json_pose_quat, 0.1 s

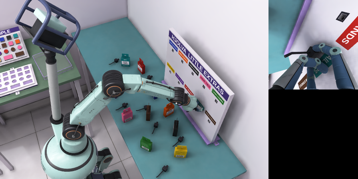R 654 -159 982, 62 0 -79, 79 2 62, 26, tips 0 28 102, 17 -3 140, -18 -3 141. Base. Camera -35 -839 2231, 26 59 -76, 91 -42 -2
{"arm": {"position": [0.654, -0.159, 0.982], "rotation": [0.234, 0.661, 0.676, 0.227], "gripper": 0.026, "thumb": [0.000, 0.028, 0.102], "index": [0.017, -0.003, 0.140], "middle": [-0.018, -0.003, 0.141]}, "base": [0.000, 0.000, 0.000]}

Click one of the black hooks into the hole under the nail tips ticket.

{"arm": {"position": [0.651, -0.159, 0.981], "gripper": 0.011, "thumb": [0.000, 0.028, 0.101], "index": [-0.003, 0.004, 0.134], "middle": [0.003, 0.004, 0.134]}}
